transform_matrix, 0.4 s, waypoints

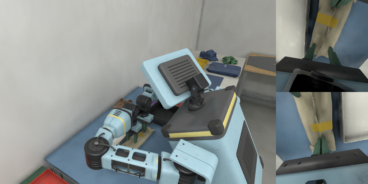R 427 -53 31, -2 2 -100, 100 0 -2, 3. L 434 68 47, -1 0 -100, -100 0 1, 42. Base. Camera -28 707 821, 47 -72 -50, -84 -54 -1
right matrix: 0.004 1.000 -0.016 0.427 1.000 -0.004 0.018 -0.053 0.018 -0.016 -1.000 0.031; gripper: 0.003
left matrix: -0.003 -1.000 -0.012 0.434 -1.000 0.003 0.005 0.068 -0.005 0.012 -1.000 0.047; gripper: 0.042
base: 0.000 0.000 0.000

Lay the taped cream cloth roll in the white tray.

right matrix: 0.004 1.000 -0.018 0.426 1.000 -0.004 0.017 -0.054 0.017 -0.018 -1.000 0.029; gripper: 0.004
left matrix: -0.003 -1.000 -0.013 0.439 -1.000 0.003 0.005 0.092 -0.005 0.013 -1.000 0.042
